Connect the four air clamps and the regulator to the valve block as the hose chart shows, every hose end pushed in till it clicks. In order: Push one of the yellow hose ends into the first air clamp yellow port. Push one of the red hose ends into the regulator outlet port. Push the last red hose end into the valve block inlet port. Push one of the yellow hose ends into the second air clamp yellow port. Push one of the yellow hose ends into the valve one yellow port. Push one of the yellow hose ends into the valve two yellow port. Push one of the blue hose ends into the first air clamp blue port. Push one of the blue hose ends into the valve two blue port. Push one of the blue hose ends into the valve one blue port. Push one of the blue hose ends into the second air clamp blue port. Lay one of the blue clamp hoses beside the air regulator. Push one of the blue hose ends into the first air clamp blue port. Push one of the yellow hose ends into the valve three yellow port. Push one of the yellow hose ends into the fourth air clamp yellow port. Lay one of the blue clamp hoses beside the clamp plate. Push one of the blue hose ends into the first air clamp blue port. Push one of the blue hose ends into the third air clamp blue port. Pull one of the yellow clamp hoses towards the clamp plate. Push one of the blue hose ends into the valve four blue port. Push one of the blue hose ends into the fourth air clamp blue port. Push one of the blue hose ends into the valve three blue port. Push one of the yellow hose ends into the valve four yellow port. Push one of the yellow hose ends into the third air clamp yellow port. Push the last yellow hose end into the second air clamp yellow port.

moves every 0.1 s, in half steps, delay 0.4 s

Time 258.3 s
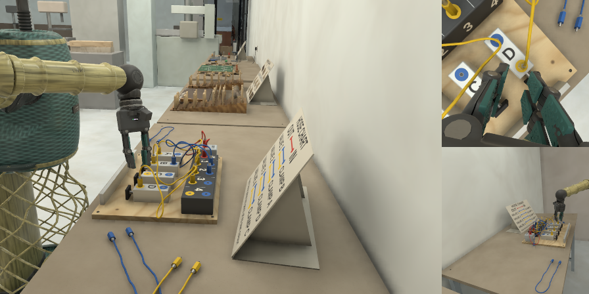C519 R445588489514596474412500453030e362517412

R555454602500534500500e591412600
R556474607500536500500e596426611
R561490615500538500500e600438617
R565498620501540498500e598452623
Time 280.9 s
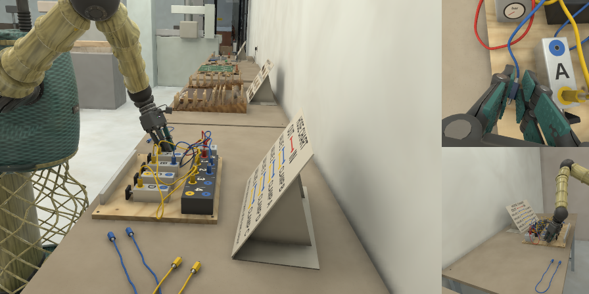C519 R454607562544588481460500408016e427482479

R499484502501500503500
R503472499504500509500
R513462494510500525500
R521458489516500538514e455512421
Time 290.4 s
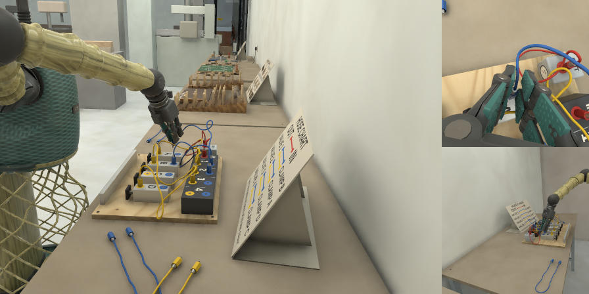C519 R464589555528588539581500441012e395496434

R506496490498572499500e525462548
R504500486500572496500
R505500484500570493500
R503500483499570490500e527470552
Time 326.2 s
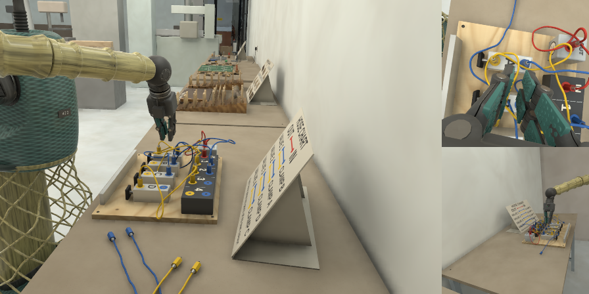C519 R460583534507592538598500482015e375513425

R499524502
R500512500
R502504501
hold
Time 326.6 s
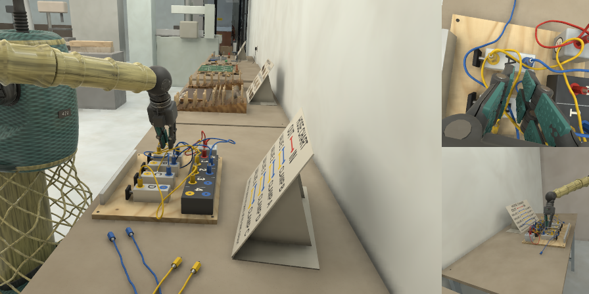C519 R460591534506592538598500482015e376515425

R499500502500500500485
hold
hold
hold
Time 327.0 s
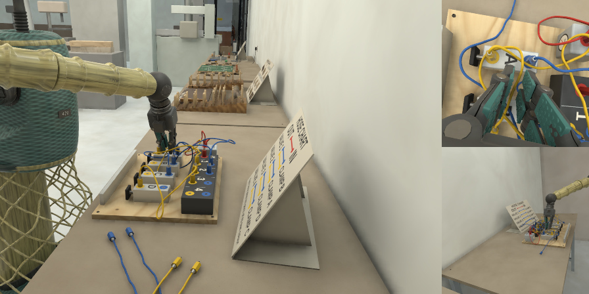C519 R460594534507592538598500482015e377516425

hold
hold
R500498500
R502488501
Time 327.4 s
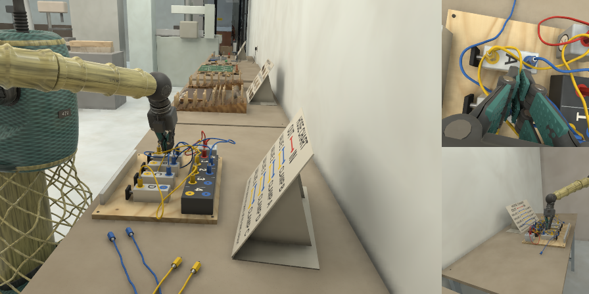C519 R460594534507592538598500482003e377516425

R501478503498500499500e501494503
R501464505496498500500e503486507
R502452508495496501500e504476509
R504446512495494501500
R504444516495492501500
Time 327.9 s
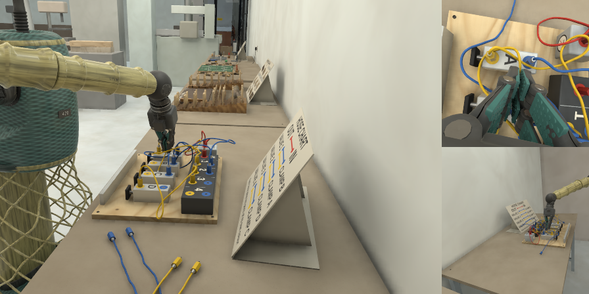C519 R460592534507592538598500482003e377515425

R507442523492488502500
R508440529490482501500e529464537
R511440532487478502500e534468540
R512438533488478500500
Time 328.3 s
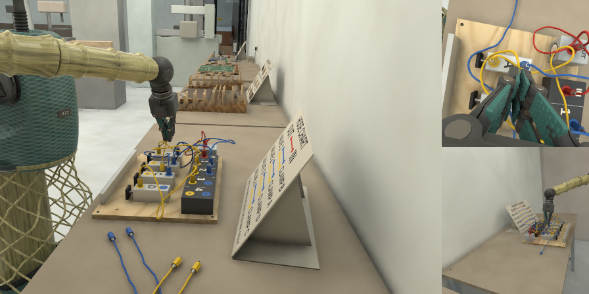C519 R460582536505594535599500486003e377511427

R511440535488478500500
R509442536488478500500
R508452529491482499500e522472537
R505466519494488499500e516484524
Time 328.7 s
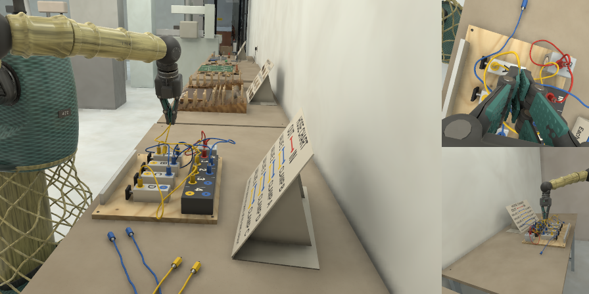C519 R463567543500596527600500501003e384501437

R502482508
R501494503500498500500
hold
R501500503
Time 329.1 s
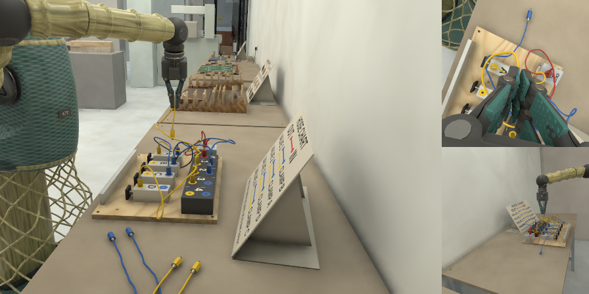C519 R464558548497598521599500514003e389495444

R500500500
hold
hold
hold
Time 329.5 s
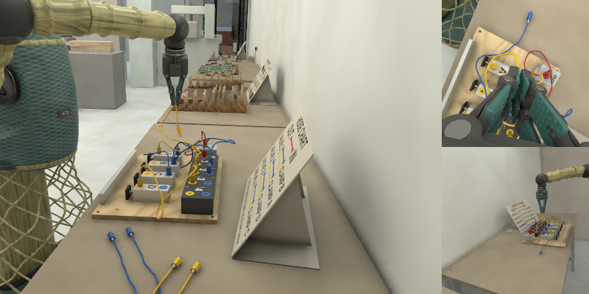C519 R465556549497598520599500515003e390494445

hold
hold
hold
hold
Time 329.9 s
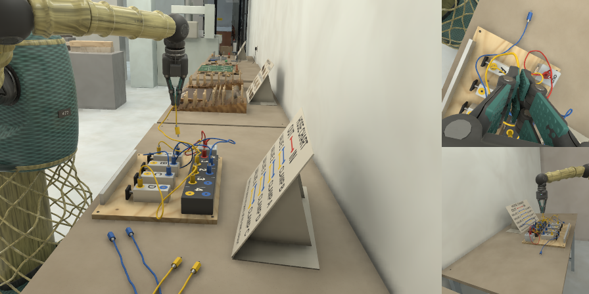C519 R465556549497598520599500515003e390494445

hold
R503496511500488500500
R509494524500474500500
R517492541498456499500e545514537
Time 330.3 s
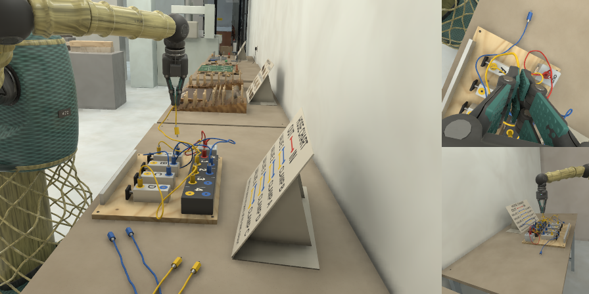C519 R465556549497598520599500515003e390494445

R520490555498440499500e559520550
R525492562499432502500e565520563
R530498563500432500500e566522568
R537512562500436500500e565530570
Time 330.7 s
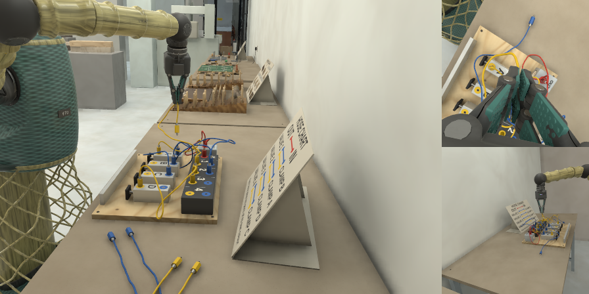C519 R466555552494598519596500528003e392495447

R542522561500440500500e565532575
R546536559500448500500e559536572
R547544554501454498500e553536567
R544550548501460498500e546538563
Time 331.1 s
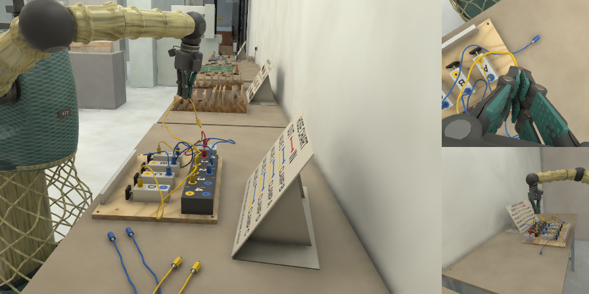C519 R472554565486598514571500571003e405499459

R539554543501466498500e540538557
R532558531499474497500e532538543
R524562519499482497500
R515564509501490498500
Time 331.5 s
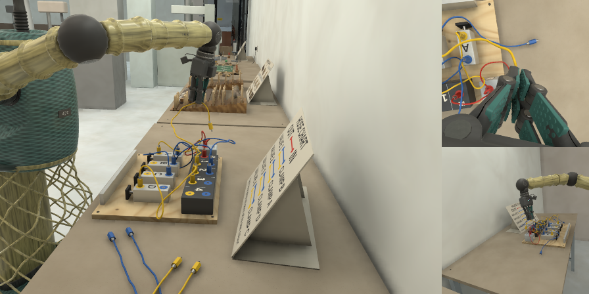C519 R482562577481598508539500592003e418507475

R509562505501494498500
R506560501e509534501
R502558501500498500500e508536498
R493554500e507530497
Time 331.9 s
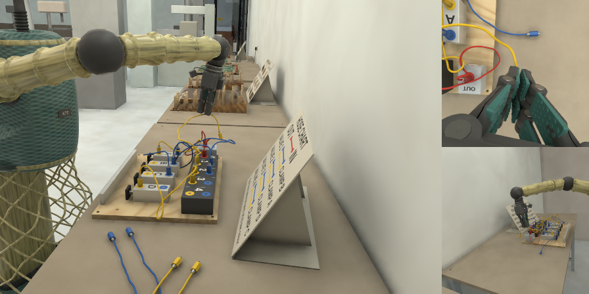C519 R488575583480598504522500598003e426515485

R485550502e502524492
R479546504
R480542502
R478540501
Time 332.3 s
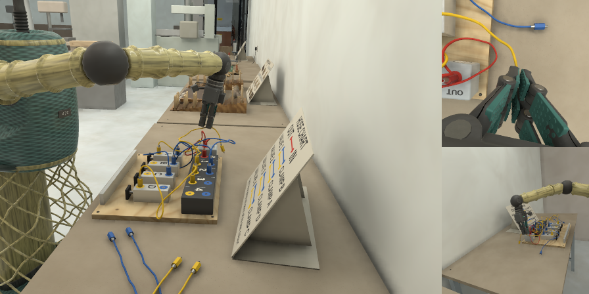C519 R489588584480598504519500598003e428522486

R477538503
R475536503e499518490
R475532503e498522487
R476530502
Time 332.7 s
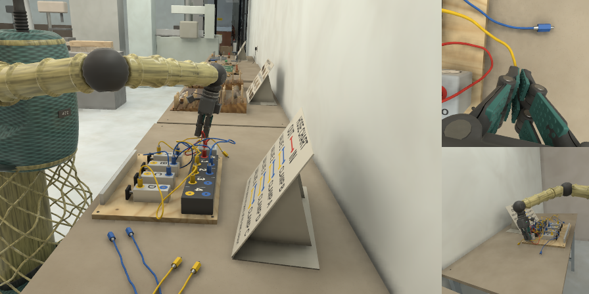C519 R485598584480598504519500598003e428526484

R477528503
R482524503
R487516502500500500527
hold
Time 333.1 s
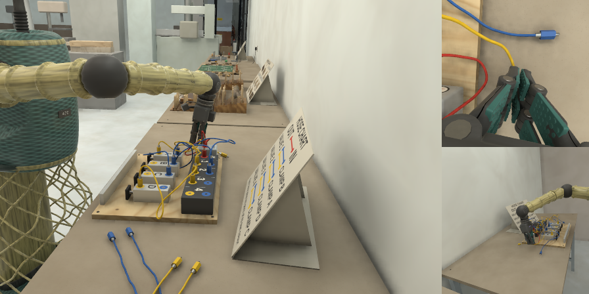C519 R480606585481598504519500598003e428530482

hold
hold
R500498500
R500486500
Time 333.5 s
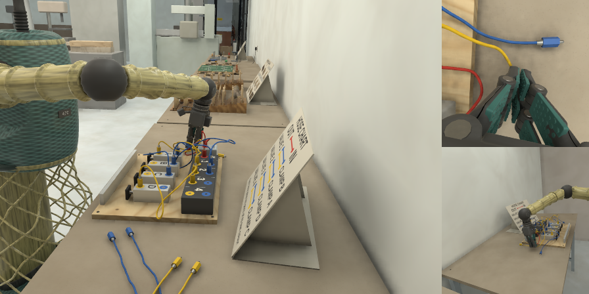C519 R476611585480598504519500598015e428532481

R500472500
R499460502e497484498
R499454502e495480497
R500458500e495480497
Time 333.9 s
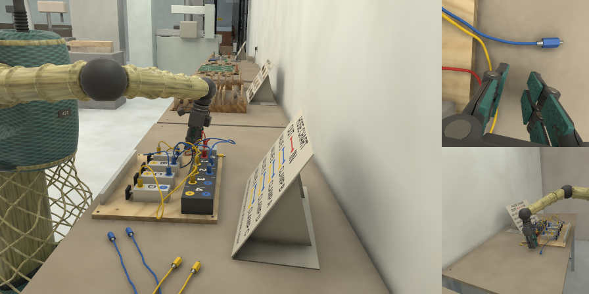C519 R476610585480598504519500598030e428532481

R500464500e495482497
R500480500
hold
hold
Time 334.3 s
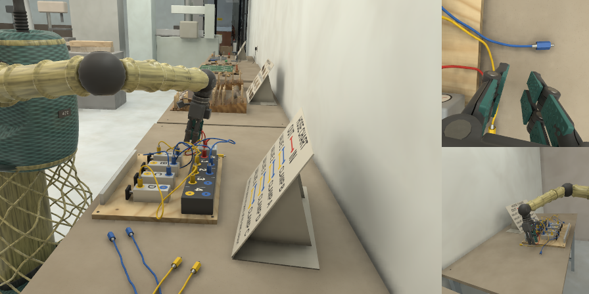C519 R476601585481598504519500598030e427528480

hold
R498500503500510500500
R497502505500522500500
R495502509499540497500e495494490
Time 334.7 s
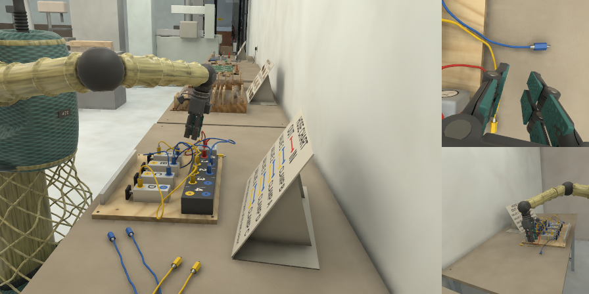C519 R476598585480598504519500598030e426525480

R493502512499556497500e491488485
R492500514499566497500e492482490
R493502515498570499500e490480489
R494502513498572499500e491474495
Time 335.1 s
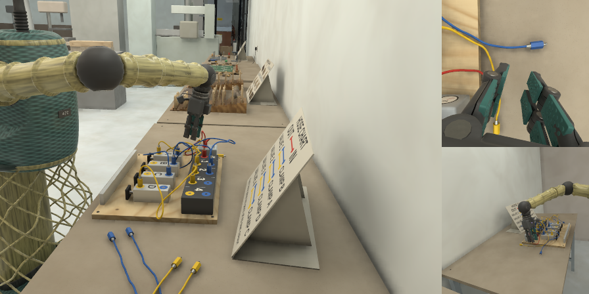C519 R476598586481598506530500595030e426525480

R495504511498570499500e490470496
R496500510499570497500e489466498
R496502510498570499500e490464501
R498500511498572499500e491462506
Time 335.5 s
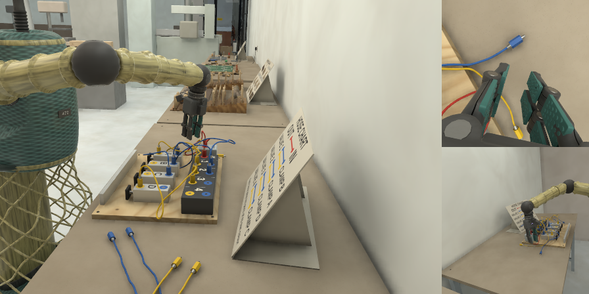C519 R474599589487598512572501569030e424521478

R496502510498570499500e493460512
R499502506498570499500e491456515
R497502505497570501500
R497502505497570501500e493456524
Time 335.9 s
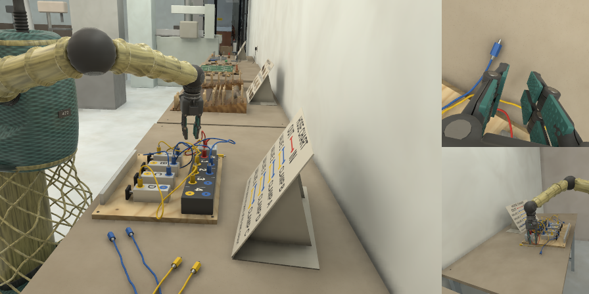C519 R474599591496599516597500523030e422514478

R498502503497572501500
R497504501499572502500e492456528
R497502501499570502500
R496502500497570501500e492458533
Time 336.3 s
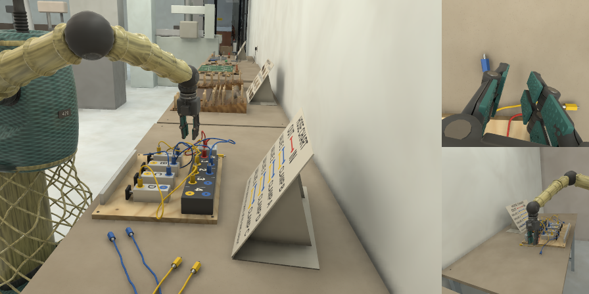C519 R473600592504599514596500471030e421505482

R494502499497570501500
R491502499499570502500e491460537
R492502498499570502500e491460537
R490502496499570502500e490462539
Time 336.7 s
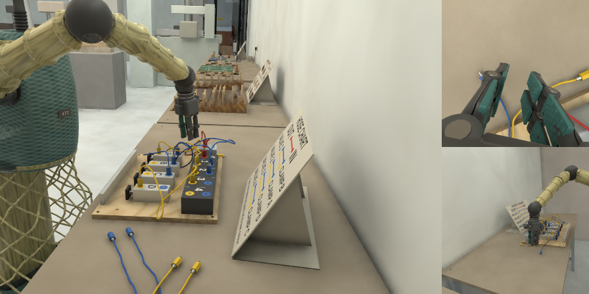C519 R473601592509599509567500426030e419495488

R490502496501572503500e490464539
R488502497501572503500e489466538
R488502497501570503500e489468538
R486502496501570503500e488468539
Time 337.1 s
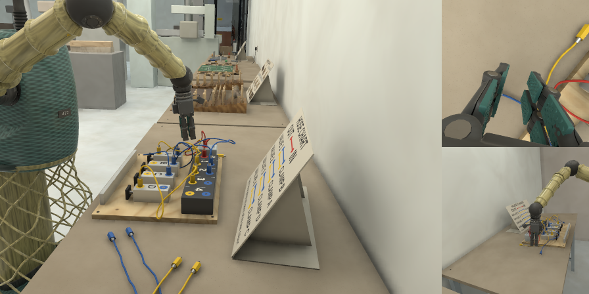C519 R471601592511599502521500402030e417486496

R485502498501570503500e488470539
R483502497501570503500e487470537
R482502498501570503524e487472537
R482502498502570501500e485472536
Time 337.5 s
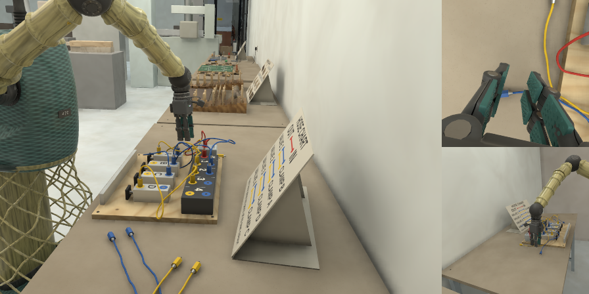C519 R468602591509600497462501408030e414477506

R479502499502570501500e484472537
R478502501502568501500e484474537
R480502502502562501500e485476536
R485502502502548501500e489484526
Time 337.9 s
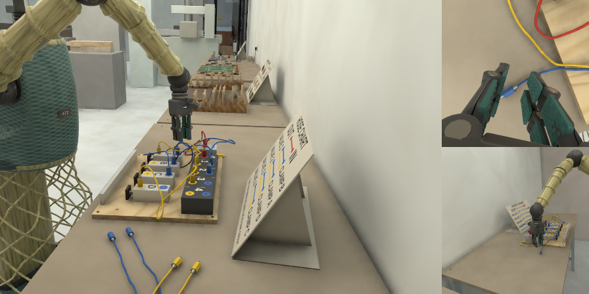C519 R465602590505600494424500435030e412472512

R492500502500530500500e492490516
R496500500500514500500
hold
R500500500
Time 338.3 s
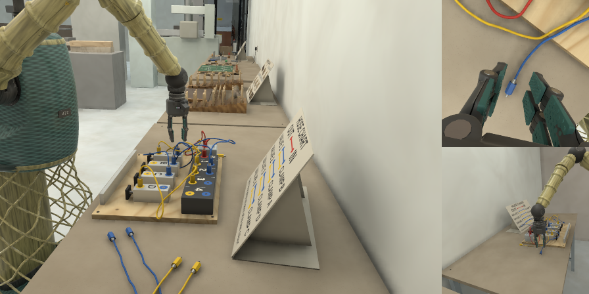C519 R461603591502600494403500477046e408466520

hold
R502502501500500500476
R502510501
R501522498
R501534498
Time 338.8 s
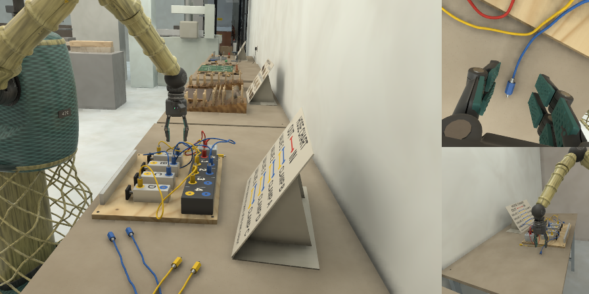C519 R460603591501600494401500487054e407464522

R501540498
R501536498
R500526500e512516503
R500516500e510512499
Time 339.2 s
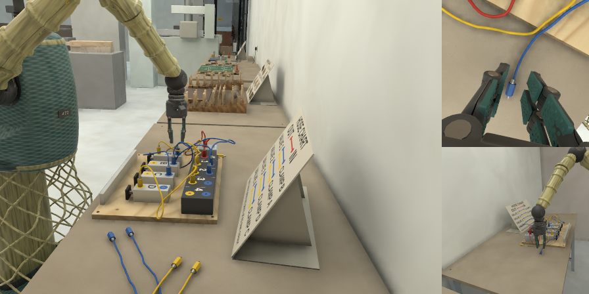C519 R460606590501600494401500487030e409466524

R500510500e506508501
R500506500e503502502
Re502502501
R500502500500498500490
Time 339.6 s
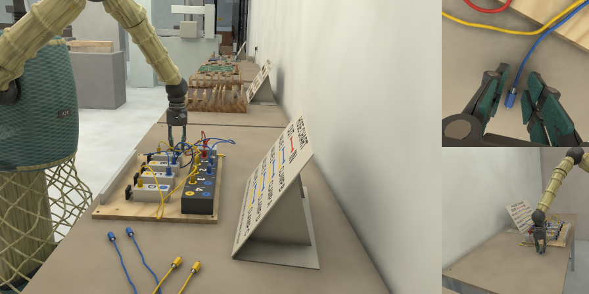C519 R461613590501600494401500487030e411469525

R500502500500498500490
R500502500500500500479
hold
hold
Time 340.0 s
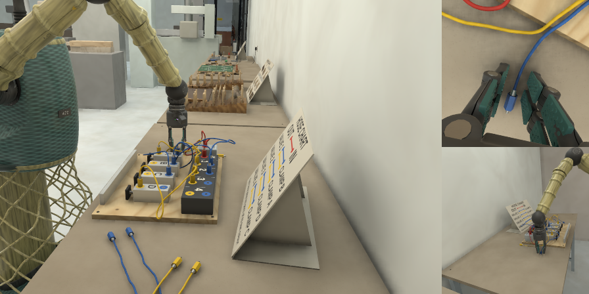C519 R461614590501600494401500487030e412470525

hold
hold
hold
R500486500
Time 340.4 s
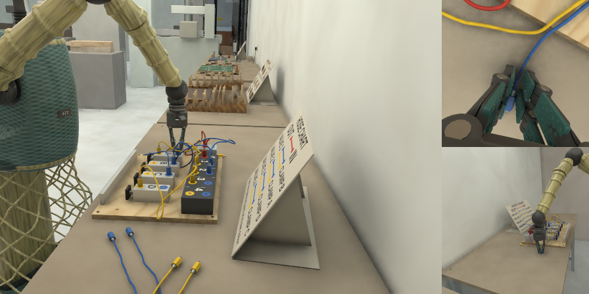C519 R461614590501600494401500487013e412470525

R499466497499498502500
R500430484497490501500
R503398469496482500500e456454445
R504376458496478500500e446450427
R507372450496472500500e443454425
R511374443494466499500e441460424
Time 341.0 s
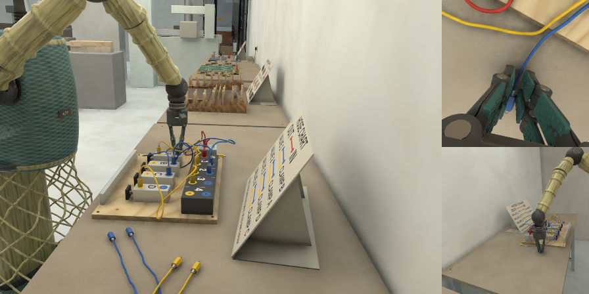C519 R461611590501600494401500486013e411468524

R515380434490462496500e444468423
R522386422490458496500e445476422
R526392415489454495500e446482420
R528396412490452494500e446488420
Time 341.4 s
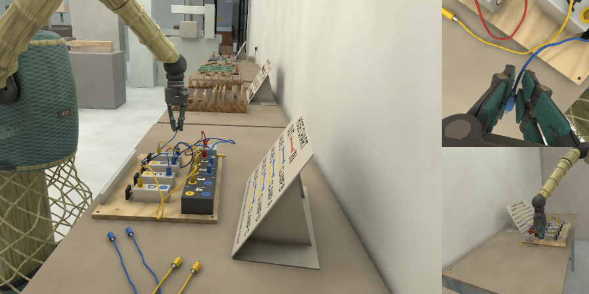C519 R462587582503600492405501470013e399458511

R528398412491452492500e446492420
R533404408489450491500e448502417
R539416402490448489500e452512414
R547442393491446488500e459526407
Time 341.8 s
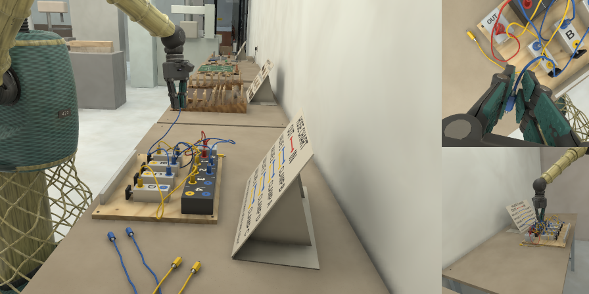C519 R466559564511599487421501438013e384452489

R556464386491446485500e466540402
R562484383494446482500e470554400
R564496384497446482500e473566399
R564506384497446482500e474576400
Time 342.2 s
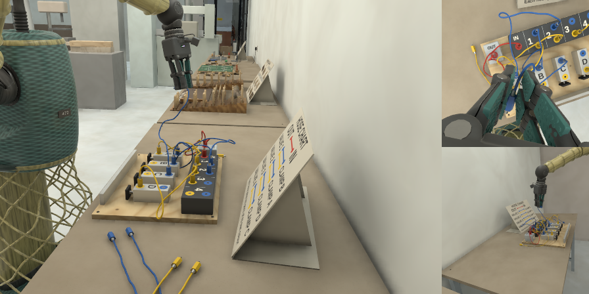C519 R472542546521597487446501416013e376453475

R564514384498448480500e478586402
R560540394502452482500e486594412
R557568403502458485500e495598424
R553594417501466487500e505598438
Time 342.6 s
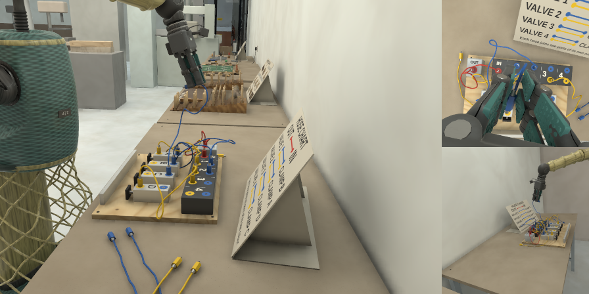C519 R485537521536593495484501401013e369464453

R548606429502472489500e511596448
R544612436504476490500e514594457
R541612441504478490500e515592464
R537610450504480493500e517586473
